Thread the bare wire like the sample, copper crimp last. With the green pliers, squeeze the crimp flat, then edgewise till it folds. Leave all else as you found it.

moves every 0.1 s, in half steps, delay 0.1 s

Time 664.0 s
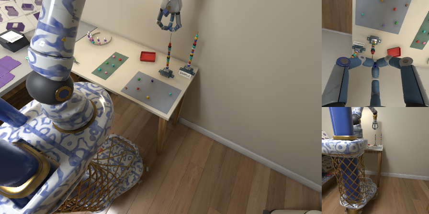C557 R516600424500600500432500573008t500488632i510505632m489506632e458527369

R507500504
hold
hold
hold
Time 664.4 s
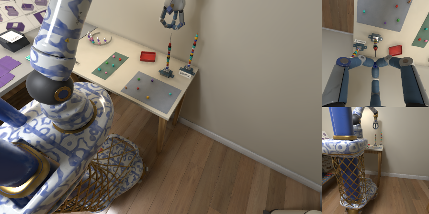C557 R517600425500600500432500573008t500488632i510505632m489506632e459528369

R500512500
R499524501
R499528501
R500528500
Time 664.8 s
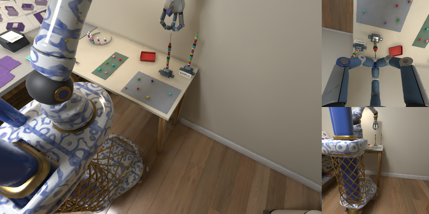C557 R517603425500600500432500573008t500488632i510505632m489506632e459528370

R500528500
R500524500
R500514500
hold
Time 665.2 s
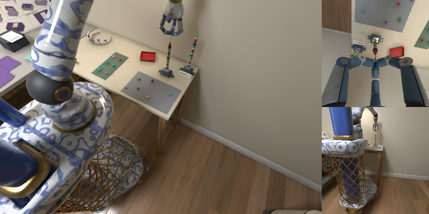C557 R517609425500600500432500573008t500488632i510505632m489506632e459529370

hold
hold
R500498500t500503498i496498498m504498498
Rt500499500i499500500m501500500
R500498500i501500500m499500500
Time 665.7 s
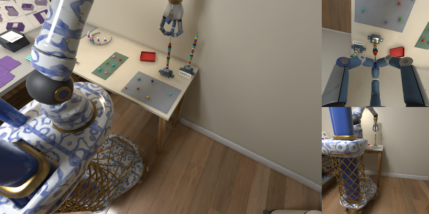C557 R517609425500600500432500573008t500488632i510506632m489506632e459529370

Rt500498500i501501500m499501500
Rt500498499i502501499m498501499
Rt500497499i502501499m498501499
Rt500497500i503502500m497502500
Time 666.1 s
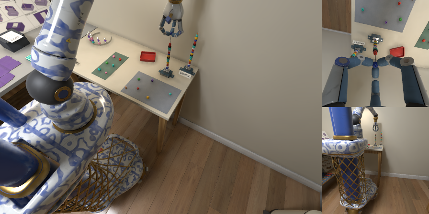C557 R517609425500600500432500573012t500485632i512506632m488507632e459529370

R500494500i503502500
R500478500i503502501
R494464500t500499501
R482462498
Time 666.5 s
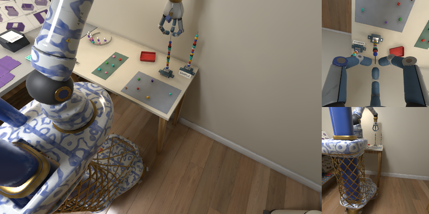C557 R517607425500600500432500573019t500482632i515508632m485509632e459528370

R469476494m499500500
R463506483
R465538467
R466560454e473478481
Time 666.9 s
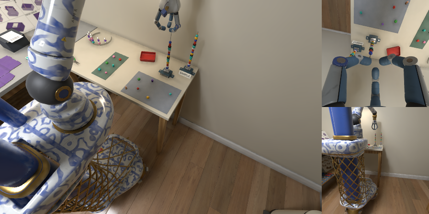C557 R511603423500600500432500573021t500482633i516509632m484509632e455524367

R471570447
R474574445
R475578443
R475578443
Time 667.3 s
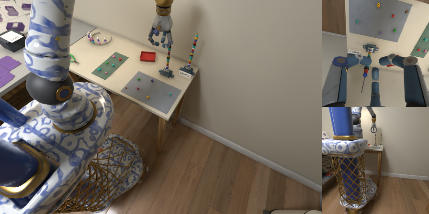C557 R505617412500600500432500573021t500482633i516509632m484509632e451520362

R475578443
R475576443
R476576442
R478576443
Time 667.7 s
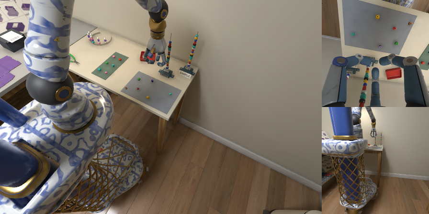C557 R499637398500600500432500573021t500482633i516509632m484509632e452519361

R478578443
R476576445
R476576445
R478570449
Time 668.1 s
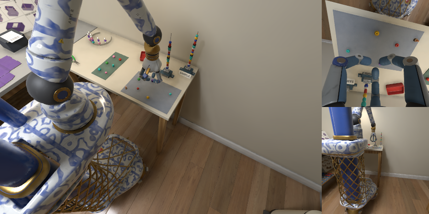C557 R494654386500600500432500573021t500482633i516509632m484509632e459523362

R481560455
R488544467
R490528479
R494512491
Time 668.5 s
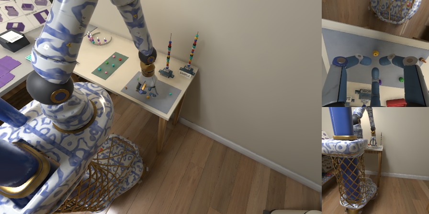C557 R491665377500600500432500573021t500482633i516509632m484509632e465527362

hold
hold
hold
hold
R501510499
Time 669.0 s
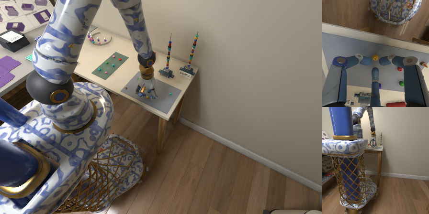C557 R490667376500600500432500573021t500482633i516509632m484509632e467528362

R503520497
R501526499
R500524500
R500520500
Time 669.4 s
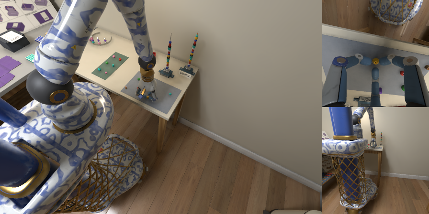C557 R490672376500600500432500573021t500482633i516509632m484509632e469530363

R500516500
hold
R500502500
hold
Ri500500501
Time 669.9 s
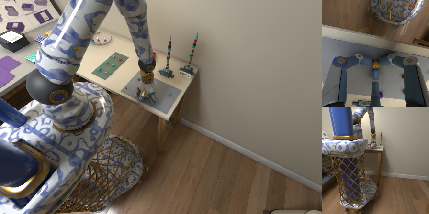C557 R490674376500600500432500573020t500482632i516509632m484509632e472533364

Rt500503500i498499500m502499500
Rt500505500i496498500m504498500
R500504500
Rt500504501i496498501m504498501
Rt500499500i499500500m501499500
Rt500500499i498499498m502499498
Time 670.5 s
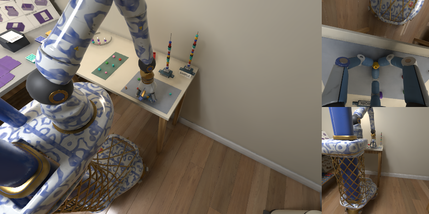C557 R490674376500600500432500573014t500486632i513508632m487508632e472533364

Ri498499498
Rm502499499
hold
hold
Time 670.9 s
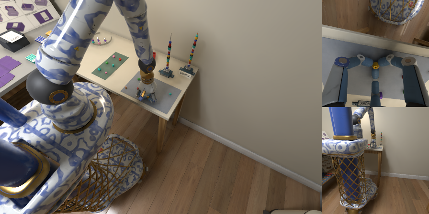C557 R490674376500600500432500573014t500485631i513507631m487508631e472533364

Rt500502499i496498498m504498498
R500498500t500504498i494496496m506496496
R500482500i493496496m507496496
R501460501t500505498
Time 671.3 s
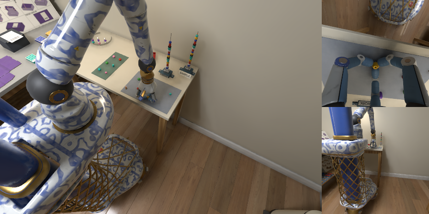C557 R490674376500600500432500573013t500486631i513507631m487507631e472533364

R506436514e451458493
R511422528e438456494
R517420543
R522420554
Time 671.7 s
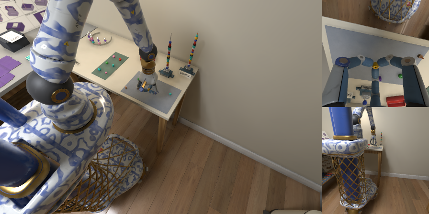C557 R492659380500600501432500573012t500486632i512507631m488507631e462525362

R525418560
R526420561
R525420560
R525420560
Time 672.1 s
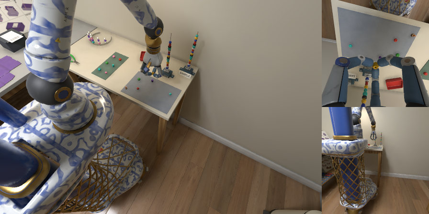C557 R498639395500600500432500573012t500486632i512507631m488507631e452519360

R526420561
R526420561
R526420561
R528422560
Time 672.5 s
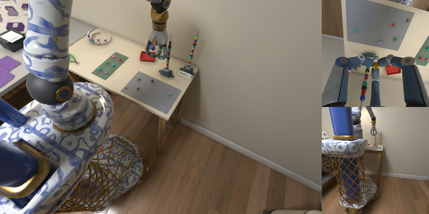C557 R503621408500600500432500573012t500486632i512507631m488507631e450519361

R531422560
R533424557
R538432553
R542444546e524532533
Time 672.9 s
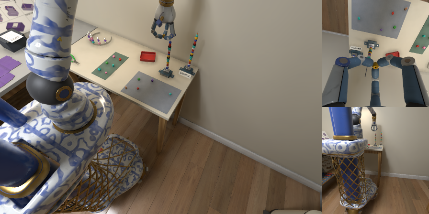C557 R509607419500600500432500573012t500486632i512507631m488507631e452521364

R541466530
R534484517
R523494506
hold
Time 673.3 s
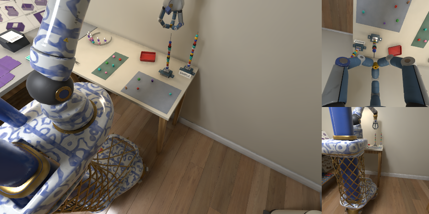C557 R517600425500600500432500573012t500486632i512507631m488507631e458528370

hold
hold
hold
R501512499
R500524497
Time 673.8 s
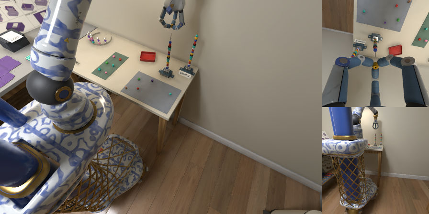C557 R517600425500600500432500573012t500486632i512507631m488507631e458528370

R500530500
R500528500
R500526500
R500522500
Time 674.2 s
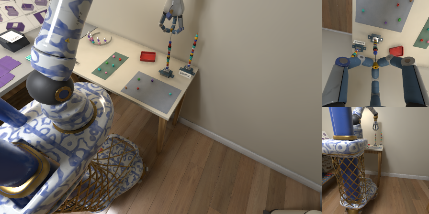C557 R517606425500600500432500573012t500486632i512507631m488507631e459529370

R500514500
hold
hold
hold
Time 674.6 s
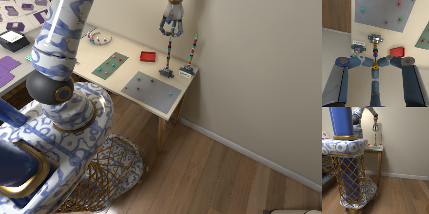C557 R517609425500600500432500573012t500486632i512507631m488507631e459529371

Rt500502498i497499498m503498498
R500498500t500499500i499500500m501500500
Ri501500500m499500500
R500498500t500498500i501501500m499501500
Rt500498500i502501500m498501500
